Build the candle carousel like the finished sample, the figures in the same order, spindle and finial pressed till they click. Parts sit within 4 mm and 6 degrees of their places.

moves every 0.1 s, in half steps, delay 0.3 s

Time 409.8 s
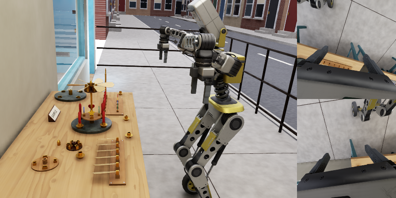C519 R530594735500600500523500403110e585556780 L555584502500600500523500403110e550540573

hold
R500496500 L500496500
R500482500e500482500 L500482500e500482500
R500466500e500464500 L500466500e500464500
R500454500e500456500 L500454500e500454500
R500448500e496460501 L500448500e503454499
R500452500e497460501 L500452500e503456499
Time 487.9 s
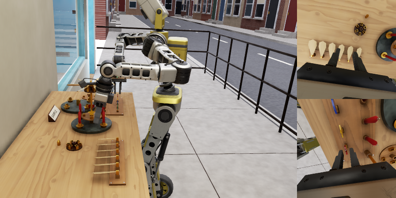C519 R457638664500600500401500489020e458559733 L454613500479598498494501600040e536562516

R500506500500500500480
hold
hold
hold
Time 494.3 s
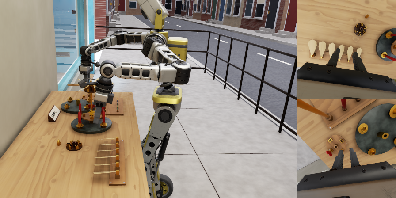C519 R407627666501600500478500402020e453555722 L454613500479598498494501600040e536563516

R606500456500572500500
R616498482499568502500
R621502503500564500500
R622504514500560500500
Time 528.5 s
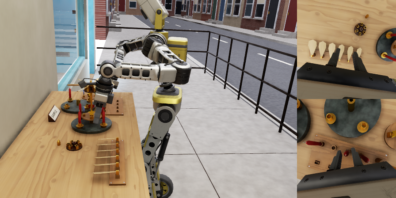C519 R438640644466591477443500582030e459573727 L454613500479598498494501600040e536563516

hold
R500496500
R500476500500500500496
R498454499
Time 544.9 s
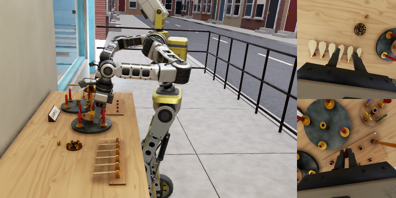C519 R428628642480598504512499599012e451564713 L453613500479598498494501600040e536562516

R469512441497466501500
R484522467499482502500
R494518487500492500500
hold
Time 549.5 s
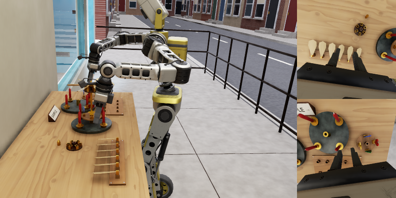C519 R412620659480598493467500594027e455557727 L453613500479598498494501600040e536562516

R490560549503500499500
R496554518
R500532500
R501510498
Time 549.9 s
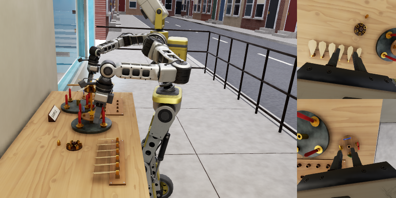C519 R407630683481598493467500594027e463560739 L453613500479598498494501600040e536562516

hold
hold
hold
R499522497
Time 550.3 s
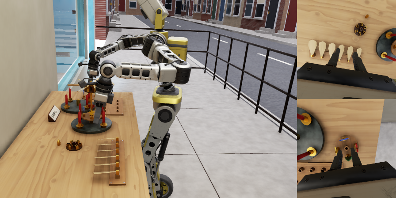C519 R406636684482598494467500594027e463563739 L454613500479598498494501600040e536562516

R499546496
R501560498
R500558500
R500546500
R500530500
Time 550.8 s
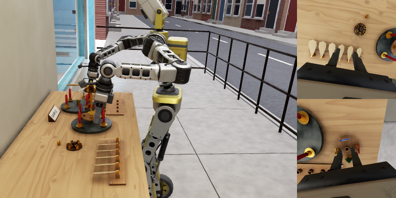C519 R406641683482598494467500594027e463566737 L454613500479598498494501600040e536562516

R500514500
R500504500498500499473
hold
R500500500500500500500
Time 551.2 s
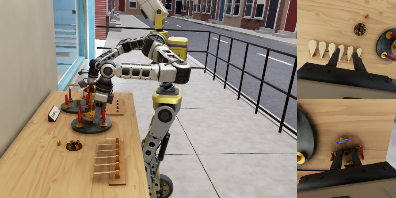C519 R406651683482598494467500594027e463571735 L453613500479598498494501600040e536562516

hold
R500496500
R500472500500496500500
R500440500500488500500e499464516
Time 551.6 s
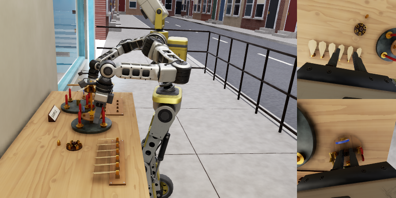C519 R406651683482598493467500594017e463571735 L453613500479598498494501600040e536562516

R501406498500474500500e500446523
R500386494500460500500
R497382472500446500500
R495392446501438498500
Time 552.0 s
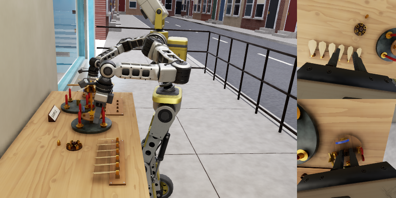C519 R406645683482598493463500593017e463568737 L453613500479598498494501600040e536562516

R490420412501436498500
R486452385500438500500
R484480372500442500500
R483496370500446500500
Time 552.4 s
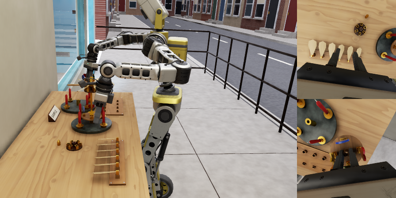C519 R406621677486598487432500573017e461556737 L454613500479598498494501600040e536562516

R483516371499444502500
R486536381497442501500
R492570419497444501500
R496592461499450502500
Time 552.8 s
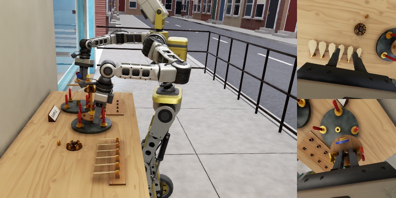C519 R403615651494598483407501537017e451555717 L453613500479598498494501600040e536562516

R498588489499468502500
R499564497500484500500
R499534502
hold
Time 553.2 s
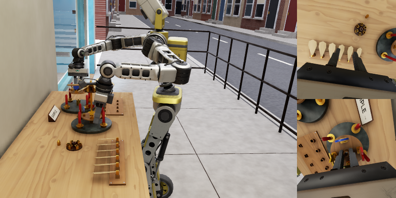C519 R401628633501598481400500496017e448563696 L453613500479598498494501600040e536562516

hold
R502500501
hold
R500500500500498500500
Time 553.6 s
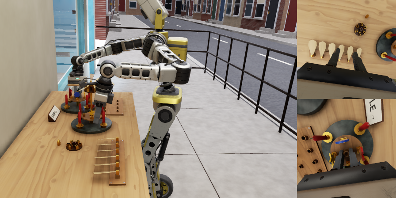C519 R401637632502598481401500489017e449568693 L453613500479598498494501600040e536562516

hold
R500498500500500500500
hold
hold
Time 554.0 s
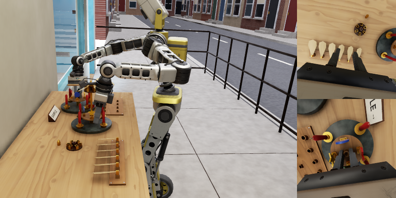C519 R401637632502598481401500489017e449568693 L453613500479598498494501600040e536562516

R500500500
R500504500
R503508499499502502500
R503510499
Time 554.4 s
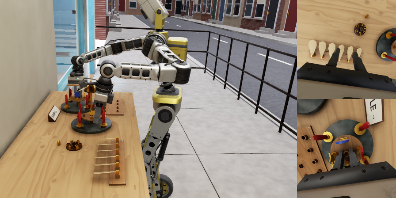C519 R401637632502598481401500489017e449568693 L453613500479598498494501600040e536562516

R500510500
hold
hold
hold
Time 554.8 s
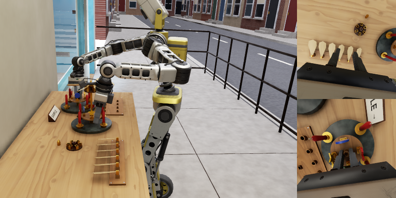C519 R401638632501598481401499490017e449568694 L453613500479598498494501600040e536562516

R500500500
hold
hold
hold
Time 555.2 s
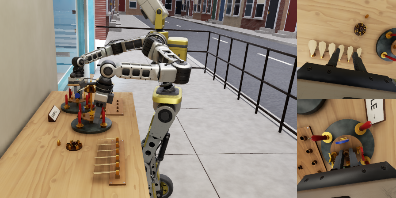C519 R401638632502598481401500490017e449568693 L454613500479598498494501600040e536562516

R498500499500500500510
R500500500500500500508
R500500500
hold
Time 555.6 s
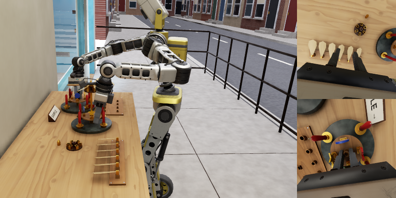C519 R401638632502598481401499490018e449568693 L454613500479598498494501600040e536562516

R500492500
R500472500
R499448502
R500424500
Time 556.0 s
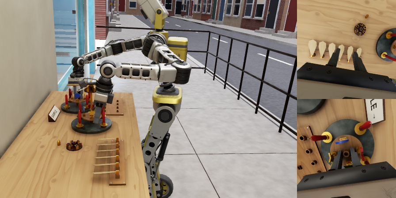C519 R401638632502598481401499490025e449568693 L453613500479598498494501600040e536562516

R502410505
R513404517
R527412539501500498507
R548432565
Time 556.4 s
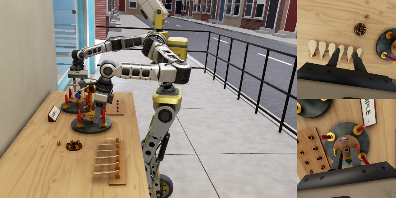C519 R401625632501598481401499489025e448563696 L453613500479598498494501600040e536562516

R564450585498500499500
R570458593
R571460596
R571460594
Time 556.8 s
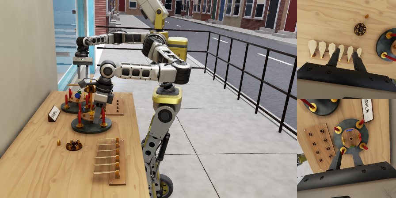C519 R407609640502598481401500490032e449554709 L453613500479598498494500600040e536562516

R570460593
R566460590
R558472577499500497500
R540496550
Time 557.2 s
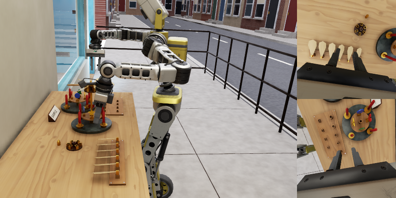C519 R424599663501598480401499490032e458550734 L453613500479598498494500600040e536562516

R523510527
R509510510
hold
hold
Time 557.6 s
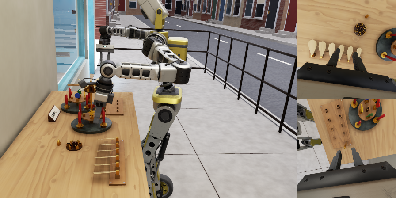C519 R434595677501598479401499490032e471548749 L454613500479598498494501600040e536562516

hold
hold
R500528494
R499558489
R501576485
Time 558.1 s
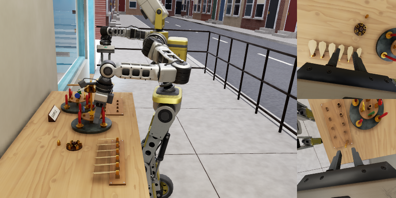C519 R435596678502598479401500490032e472549750 L453613500479598498494501600040e536562516

R501578485500498500500e492528491
R502562488
R503540492
R501518496
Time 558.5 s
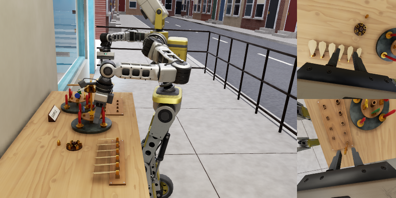C519 R435608675502598479401500489032e471553749 L453613500479598498494501600040e536562516

R501506498500500500468
hold
hold
hold
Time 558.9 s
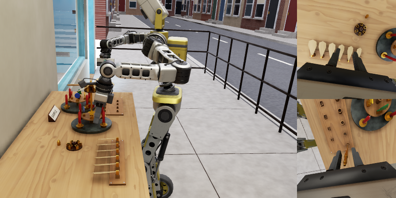C519 R435616674503598479401500489032e470557748 L453613500479598498494501600040e536562516

R500494500
R500476500
R500454500
R500438500
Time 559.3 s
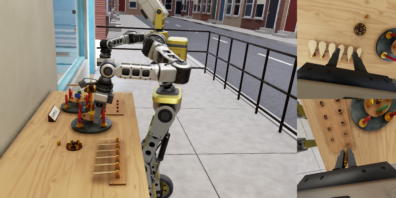C519 R436616674503598479401500489009e470557748 L453613500479598498494501600040e536562516

R498426499
R494408494
R483398482
R460418450
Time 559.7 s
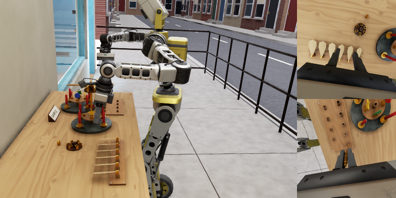C519 R435605674502598479401500489009e470553748 L453613500479598498494501600040e536562516

R438448422e437468419
R424474406e436476404
R419488403e443482396
R419498403e450492388
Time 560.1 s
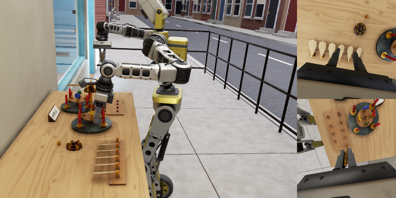C519 R430587666503598479401501489009e465545742 L454613500479598498494501600040e536562516

R418504405
R423514408
R432524420
R457538452
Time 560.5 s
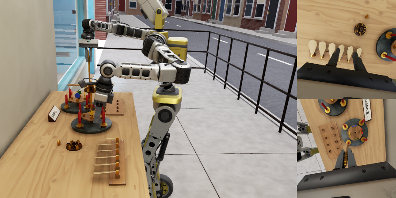C519 R412584646503598480401501489009e452541719 L453613500479598498494501600040e536562516

R484546484
R497532501
R499512504
hold
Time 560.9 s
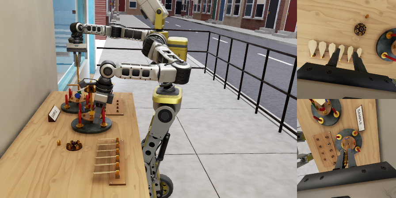C519 R401589632503598480401501489009e447543697 L453613500479598498494501600040e536562516

hold
hold
R500500500
hold
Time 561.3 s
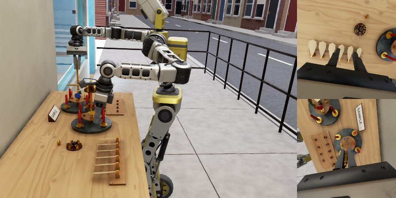C519 R401593632502598479401500489009e447545698 L453613500479598498494501600040e536562516

hold
R500502500
R500506500
R500510500
R503510499
R503510499
R500512500499500502500
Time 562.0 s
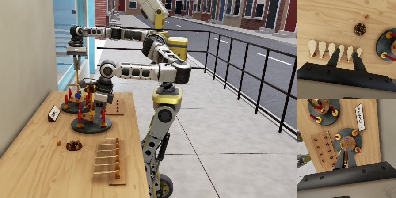C519 R401594632503598479401500489009e447545698 L453613500479598498494501600040e536562516

R500512500
R500510500
R501508498
R501510498
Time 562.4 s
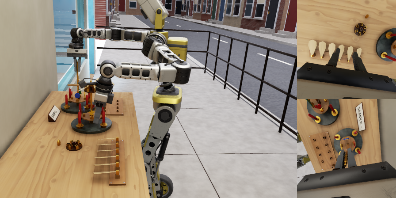C519 R401597632502598479401499489009e447547698 L453613500479598498494501600040e536562516

R500510500
R500510500
R500510500
R500510500
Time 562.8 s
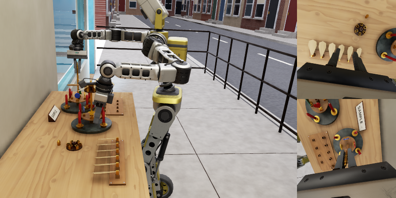C519 R401599632502598479401499489009e447548698 L453613500479598498494501600040e536562516

R500510500
R500510500
R500510500
R500510500
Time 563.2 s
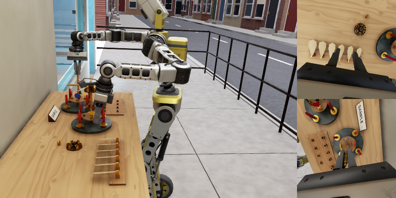C519 R401601632502598479401499489009e447549698 L453613500479598498494501600040e536562516

R500512500
R500512500
R500510500
R500510500
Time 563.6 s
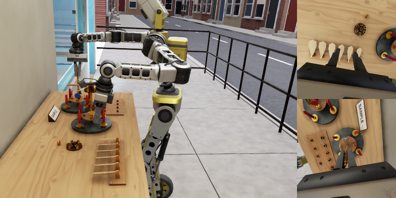C519 R401604632502598479401499489009e447550698 L453613500479598498494501600040e536562516

R500510500
R500510500
R500510500
R500510500
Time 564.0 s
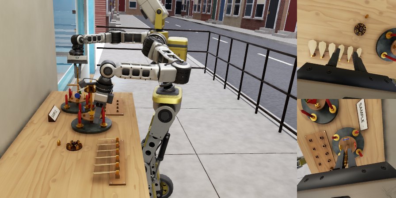C519 R401606632502598479401499489009e447551698 L453613500479598498494501600040e536562516

R500510500
R500510500
R500510500
R500510500
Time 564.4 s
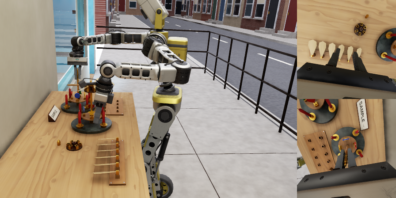C519 R401609632502598479401499489009e447553698 L453613500479598498494501600040e536562516

R500510500
R500510500
R500510500
R500510500
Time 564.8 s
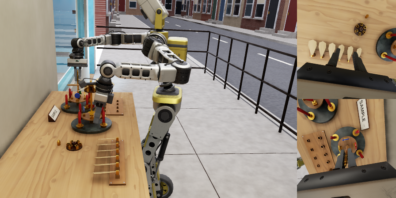C519 R401611632502598479401499489009e447554698 L453613500479598498494501600040e536562516

R500510500
R500510500
R500514500
R500520500
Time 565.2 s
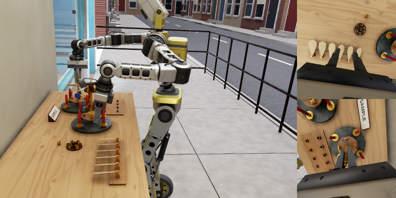C519 R401613632502598479401499489009e447555698 L453613500479598498494501600040e536562516

R502520501
hold
hold
hold
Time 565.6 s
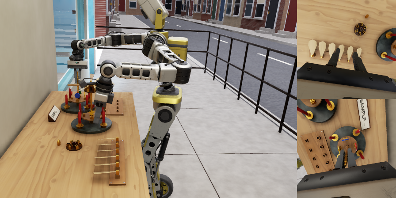C519 R401613632502598479401499489009e447555698 L454613500479598498494501600040e536562516

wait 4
R500510500
R500502500500500500517
R500500500
hold
hold
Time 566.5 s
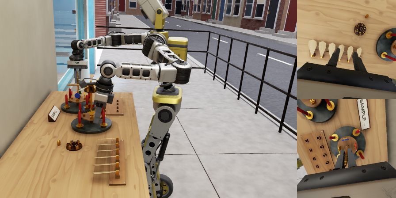C519 R401613632502598479401500489009e447555698 L454613500479598498494501600040e536562516

R500496500
R501476504
R499450510
R499430516
R500420519
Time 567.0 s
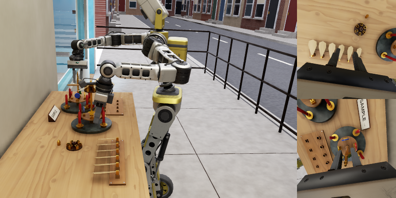C519 R401613632502598479401499489026e447555698 L453613500479598498494501600040e536562516

R499408521
R503406528500504500514
R522444558500516500500
R542490586500528500500
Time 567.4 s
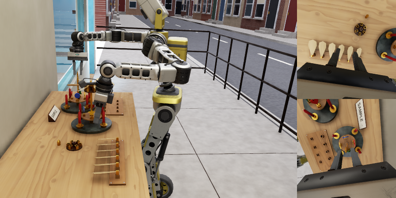C519 R401599635501598479401499489026e447548701 L453613500479598498494501600040e536562516

R554526603501536498500
R557542604501538498500
R559548605501538498500
R559548605501538498500 L497502501500500500532
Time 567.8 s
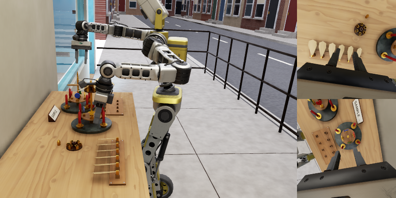C519 R404587644499598479400499497040e450542715 L454613500479598498494500600040e536562516

R559548605501538498500 L485516507501500496500
R559548605501538498500 L468532514501498492500
R557546604500540500500e592510582 L450552523499496489500
R557546604500540500500 L437564531500494487500
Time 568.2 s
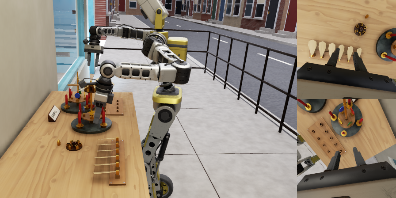C519 R418596669493598480404499528040e462547739 L453613500479598498494500600058e535562516

R557544604501538498500 L430570533501494485500
R558546602501536498500 L428572532501494484500e372454486
R555544599501536498500 L430570531501494485500e366456497
R551538591500534500500 L439566530502494488500e375472512
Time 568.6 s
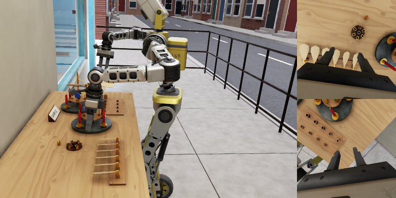C519 R430606692487598483417499555040e482550758 L443624505487599498491500600072e522559511

R541530571500526500500 L458558524503496492500e409490518
R527520550500518500500 L477542511501498496500e449500514
R514510526 L492524504e478502507
Le497502503
